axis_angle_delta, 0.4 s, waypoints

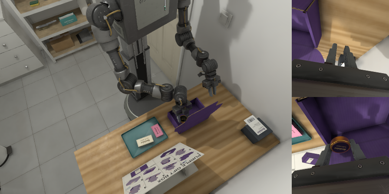R 544 -103 853, 35 -7 -93, 19 98 0, 50. L 539 174 860, 50 -8 -86, 16 99 1, 20. Base. Camera 778 -505 1851, -44 27 -86, 61 79 -6

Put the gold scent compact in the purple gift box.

right position: 2.4 7.2 -0.4; rotation: 0.06 0.02 1.00 1.2; gripper: 4.6
left position: 0.0 0.0 0.0
base: 0.0 0.0 0.0
